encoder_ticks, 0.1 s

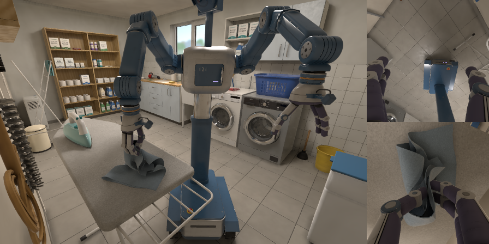R joints 126 13 82 -11 -44 20, 599 -316 981, -3 0 -100, 92 -39 -3, 0, tips 0 -7 144, 12 10 147, -12 10 146. L joints 129 0 67 0 -61 90, 659 225 1089, 0 0 -100, 0 -100 0, 126, tips 0 75 145, 12 -74 147, -12 -74 147. Torso joints 817. Camera 1152 -136 1296, -94 -1 -34, -1 100 0
3476,2200,2978,1924,1545,2275,0,0,-7,144,12,10,147,-12,10,146,3515,2048,2808,2048,1352,3072,126,0,75,145,12,-74,147,-12,-74,147,817

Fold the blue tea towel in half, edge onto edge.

3487,2189,2977,1931,1523,2388,0,0,2,140,12,4,144,-12,4,144,3514,2048,2807,2048,1351,3072,126,0,75,145,12,-74,147,-12,-74,147,817
